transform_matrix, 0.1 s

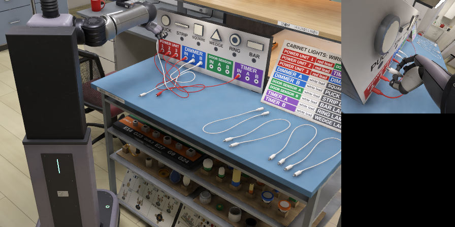R 539 -433 998, 34 -31 -88, -67 -74 0, 2, tips 15 28 90, 18 47 91, 5 38 52, -8 36 47. Base. Camera -1522 -434 1796, 85 -2 -52, -2 -100 1
matrix: 0.657 -0.671 0.344 0.539 -0.593 -0.742 -0.314 -0.433 0.466 0.003 -0.885 0.998; gripper: 0.002; thumb: 0.015 0.028 0.090; index: 0.018 0.047 0.091; middle: 0.005 0.038 0.052; ring: -0.008 0.036 0.047
base: 0.000 0.000 0.000

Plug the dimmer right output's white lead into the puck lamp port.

matrix: 0.623 -0.702 0.344 0.548 -0.613 -0.712 -0.342 -0.442 0.485 0.002 -0.874 0.994; gripper: 0.000; thumb: 0.017 0.037 0.086; index: 0.017 0.038 0.086
